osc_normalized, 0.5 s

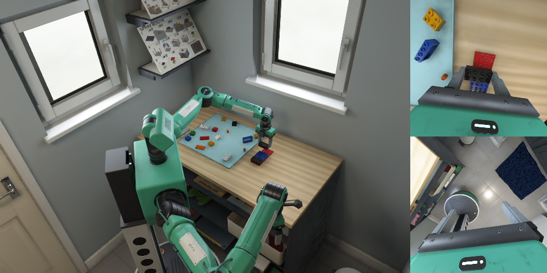R 447 -367 271, 0 0 -100, 0 -100 0, 110. L 684 362 76, -1 0 -100, 60 -80 -1, 62. Base. Camera 123 -1094 1374, 11 78 -62, 98 -20 -8

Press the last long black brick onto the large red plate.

[-0.001, 0.000, 0.000, 0.000, 0.000, 0.000, -1.00, 0.016, -0.062, -0.091, 0.006, -0.003, -0.008, 0.10, 0.000, 0.000, 0.000]
